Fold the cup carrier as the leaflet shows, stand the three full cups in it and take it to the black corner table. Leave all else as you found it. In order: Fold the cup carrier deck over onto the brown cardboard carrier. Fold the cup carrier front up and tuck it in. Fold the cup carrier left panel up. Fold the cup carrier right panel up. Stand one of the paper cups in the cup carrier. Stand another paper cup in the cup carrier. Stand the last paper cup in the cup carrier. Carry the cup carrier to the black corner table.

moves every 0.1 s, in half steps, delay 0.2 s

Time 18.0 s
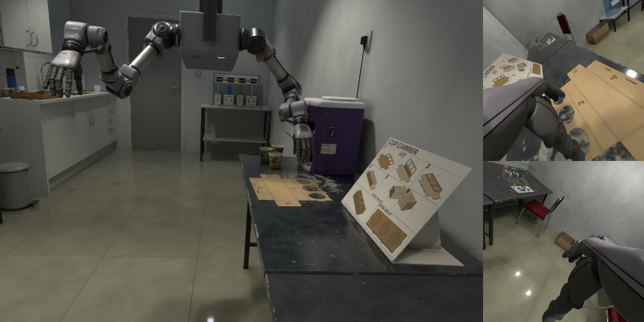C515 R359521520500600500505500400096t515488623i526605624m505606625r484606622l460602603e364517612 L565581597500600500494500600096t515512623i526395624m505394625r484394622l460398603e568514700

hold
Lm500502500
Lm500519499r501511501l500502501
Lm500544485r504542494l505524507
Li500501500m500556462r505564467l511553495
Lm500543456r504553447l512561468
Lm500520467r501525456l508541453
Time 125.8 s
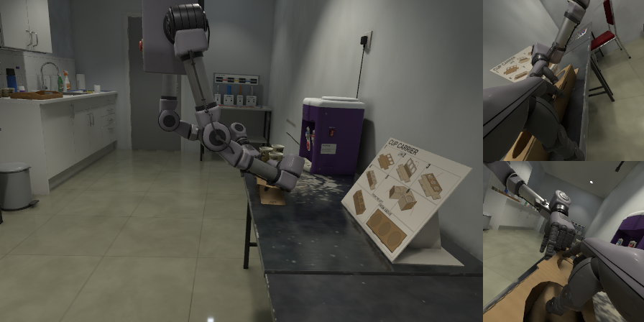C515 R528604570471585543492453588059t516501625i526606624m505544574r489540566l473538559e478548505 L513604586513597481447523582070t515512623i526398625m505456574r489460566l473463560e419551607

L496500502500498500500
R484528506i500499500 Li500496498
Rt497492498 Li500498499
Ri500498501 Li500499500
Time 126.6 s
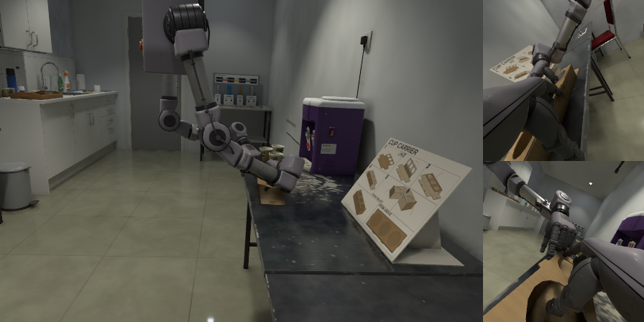C515 R528604570471585544492453588059t516501624i526607624m505544574r489540566l473538559e478548505 L513603585513597481446523581070t515512623i526397625m505456574r489460566l473463560e419551607

Rt498492499i500496501 Li499504501
Rt498492499i500495501 Li499504501
Ri499494502
Ri499493502 Li500503501
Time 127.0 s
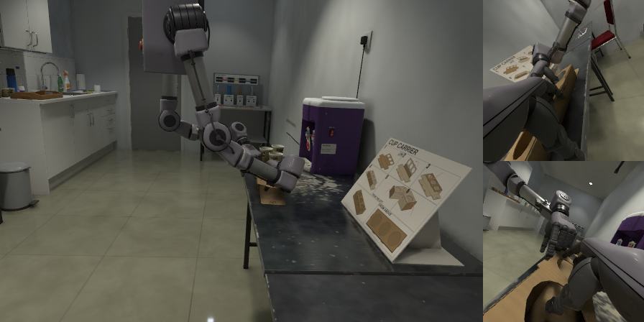C515 R528604570471585544492453588058t517502625i526605624m505544574r489540566l473538559e478548505 L513603585513597481446523581068t515512623i525403626m505456574r489460566l473463560e419551607

Ri499492502
Ri499491502
Ri499491502
Ri499490502 L496502502
Ri499489503
Ri499489503 Li500499500
hold
Li500498499
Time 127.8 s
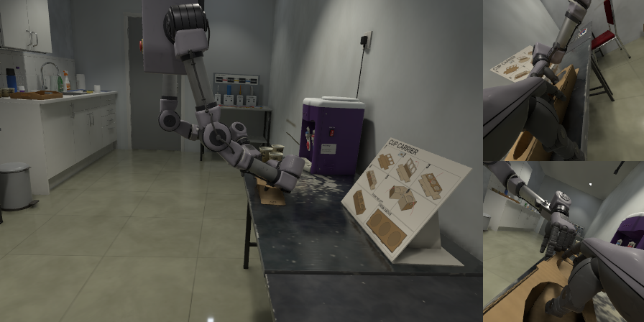C515 R528604570471585544492452587058t516500624i526601625m505544574r489540566l473538559e478548505 L513603585513597481447523581066t515513623i525406627m505456574r489460566l473463560e419551607

Li500498499
Li500497499
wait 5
Ri499491502
hold
Rt498494500
hold
hold
Rt498493499
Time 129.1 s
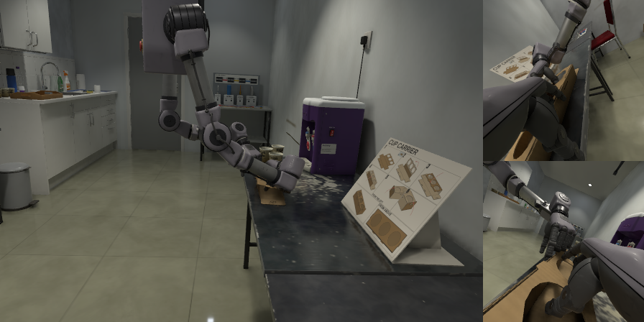C515 R528603570471585545492451587058t516500624i525601626m505544574r489540566l473538559e479548505 L513603586513597481447523581067t515513623i525406627m505456574r489460566l473463560e419551607

Rt498493498i499492501
hold
hold
Rt498494499i499492502
Ri499491502
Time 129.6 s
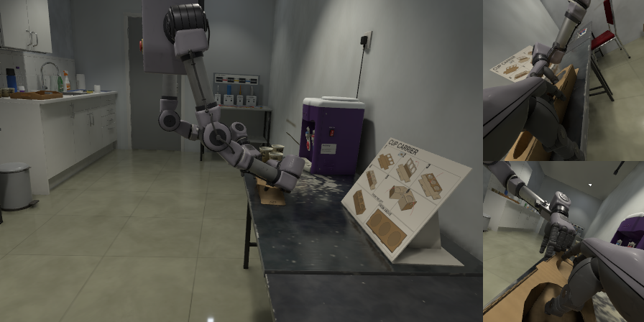C515 R528603571471585544492452587058t517499624i525600626m505544574r489540566l473538559e479548505 L513603586513597481447523581067t515513623i525405627m505456574r489460566l473463560e419551607

Ri499490502
hold
Ri499490502
hold
hold
Li500498500
hold
hold
hold
Li500498499
hold
Li500497499
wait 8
Li500498500
hold
hold
hold
Li500498499
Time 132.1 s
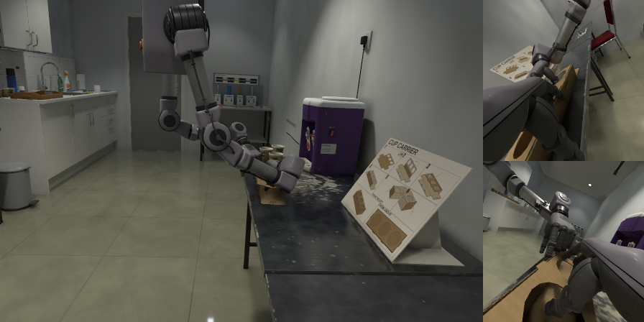C515 R528604571471585545492452587058t517499624i525600626m505544574r489540566l473538559e479548505 L513603586513597481447523581067t515513623i525406627m505456574r489460566l473463560e419551607

hold
Li500497499
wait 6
Li500497500
hold
Li500498500
hold
Li500498499
Li500497499
hold
Li500495499
hold
hold
Rt497494499
hold
hold
Li500496499
hold
Li500495498
hold
hold
hold
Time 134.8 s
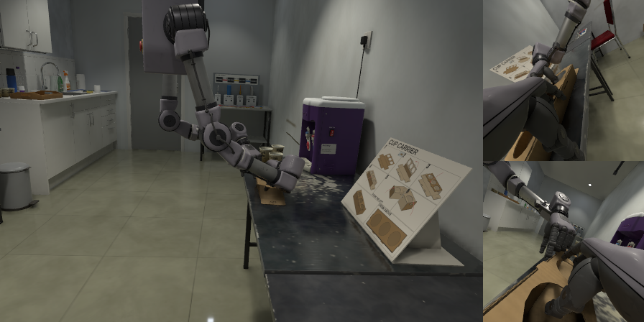C515 R528604571471585545492452587058t516499624i525600626m505544574r489540566l473538559e479548505 L513603586513597481447523581068t515513623i525404626m505456574r489460566l473463560e419551607

Li500496499
Li500497500
Li500498500
Li500499500
hold
hold
Li500499500
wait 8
Rt498494500 Li500498499
hold
hold
hold
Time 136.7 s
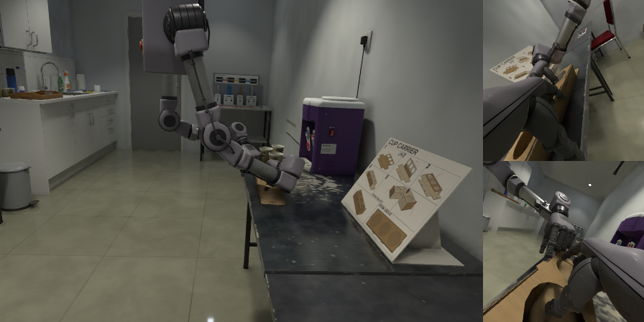C515 R528603571471585545492452587057t517499625i525600626m505544574r489540566l473538559e479548505 L513603586513597481447523581067t515513623i525404626m505456574r489460566l473463560e419551607

Li500498500
Li500499500
Rt497493498
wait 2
Rt497494499
Li500499500
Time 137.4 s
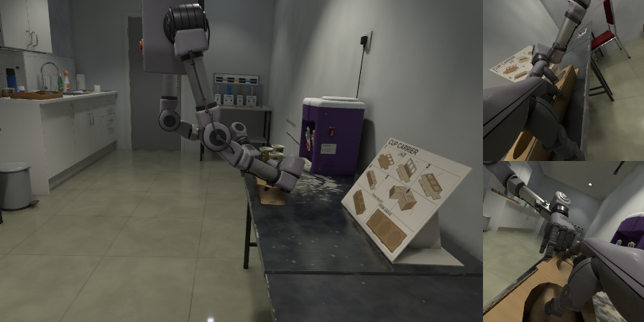C515 R528603571471585545492452587058t517499624i525600626m505544574r489540566l473538559e479548505 L513603586513597481447523581067t515513623i525404627m505456574r489460566l473463560e419551607

Li500499500
Li500500501
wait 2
Li500500499
Li500498499
Li500496498
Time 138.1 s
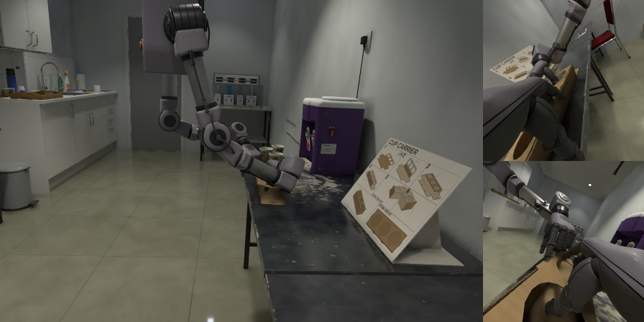C515 R528604570471585545492452587057t517499624i525600626m505544574r489540566l473538559e478548505 L513603585513597481447523581067t515513623i525405627m505456574r489460566l473463560e419551607

hold
Li500494499
Li500495499
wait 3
Rt498494499
Li500497499
hold
Li500497500
Li500498500
hold
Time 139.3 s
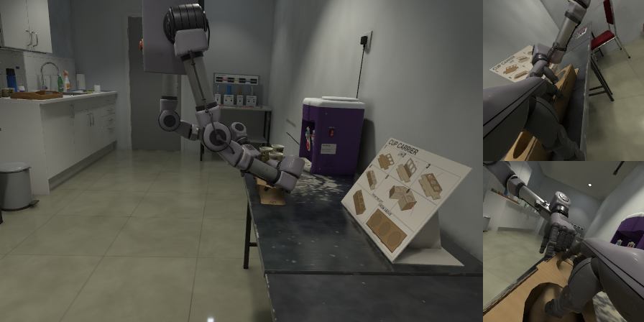C515 R528604571471585545492451587058t517499624i525600626m505544574r489540566l473538559e479548505 L513603586513597481447523581067t515513623i525405627m505456574r489460566l473463560e419551607

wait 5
Li500497499
hold
hold
hold
Li500497500
Li500498500
hold
hold
hold
Li500498499
hold
Li500497499
hold
Li500497500
hold
Li500498500
hold
hold
Li500498499
hold
Li500497499
hold
hold
hold
Li500497500
Li500498500
Rt499496501i500497501
Rt500499500i500499501
Rt500499500i500497501 Li500498499
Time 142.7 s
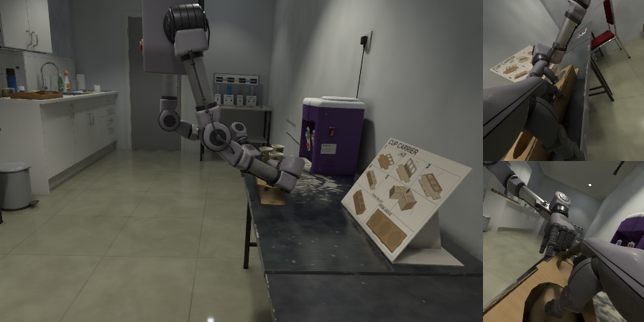C515 R528604571471585545492451587058t517499624i525600626m505544574r489540566l473538559e479548505 L513603586513597481447523581067t515513623i525404627m505456574r489460566l473463560e419551607

Li500497499
Ri500497501 Li500496499
Ri499496501
Rt499498500i499495502
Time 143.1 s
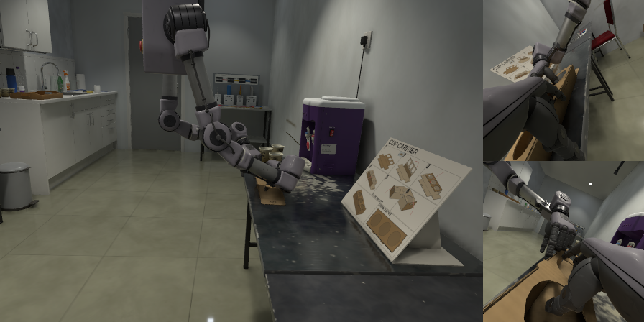C515 R529604570471585544492452587057t517502624i526603625m505544574r489540566l473538559e479548505 L513603585513597481447523581067t515513623i525405627m505456574r489460566l473463560e419551607

Li500496499
hold
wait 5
L491502503
L485506505498500496500
